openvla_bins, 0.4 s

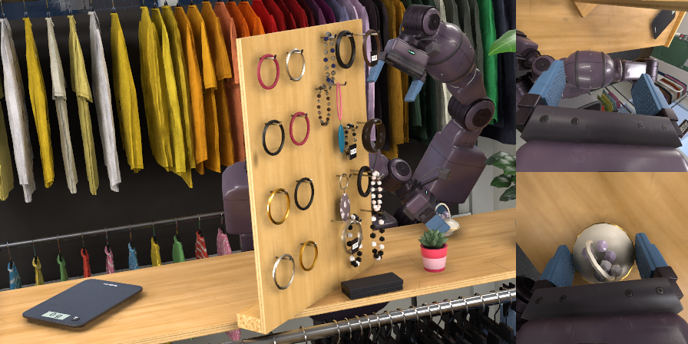R 468 131 1977, 70 71 -1, -27 25 -93, 83. L 314 -200 1826, -41 91 -6, -88 -41 -23, 94. Camera 646, -8 -97 -23

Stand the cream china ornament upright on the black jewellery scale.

127 114 125 128 128 128 212 128 128 128 128 128 128 255
